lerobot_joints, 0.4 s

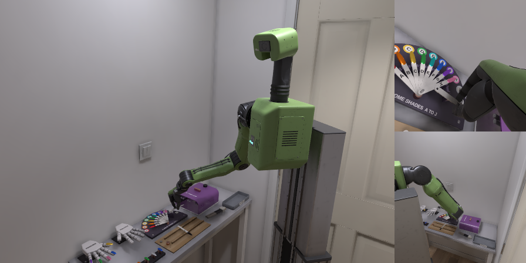R joints -13 35 89 -66 66, 340 -466 87, -15 -1 -99, 52 -85 -7, 0, tips 15 36 124, 16 58 126, 7 44 72, -10 40 64. Torso joints 919. Base. Camera 563 943 902, -22 -94 -26, -98 22 3
{"j1.pos": -13.5, "j2.pos": 34.5, "j3.pos": 88.9, "j4.pos": -66.3, "j5.pos": 66.5, "grip.pos": 0, "thumb_x.pos": 14.8, "thumb_y.pos": 35.8, "thumb_z.pos": 124.0, "index_x.pos": 15.7, "index_y.pos": 58.0, "index_z.pos": 125.9, "middle_x.pos": 6.6, "middle_y.pos": 43.8, "middle_z.pos": 71.7, "ring_x.pos": -9.9, "ring_y.pos": 40.3, "ring_z.pos": 63.5, "t1.pos": 919.2, "forward.pos": 0.0, "left.pos": 0.0, "turn_left.pos": 0.0}

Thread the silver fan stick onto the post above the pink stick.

{"j1.pos": -15.4, "j2.pos": 35.8, "j3.pos": 84.2, "j4.pos": -41.3, "j5.pos": 40.8, "grip.pos": 0, "thumb_x.pos": 15.1, "thumb_y.pos": 37.7, "thumb_z.pos": 123.5, "index_x.pos": 15.8, "index_y.pos": 55.1, "index_z.pos": 124.5, "middle_x.pos": 6.5, "middle_y.pos": 43.6, "middle_z.pos": 72.1, "ring_x.pos": -9.9, "ring_y.pos": 40.2, "ring_z.pos": 64.1, "t1.pos": 919.2, "forward.pos": 0.1, "left.pos": 0.0, "turn_left.pos": 0.0}
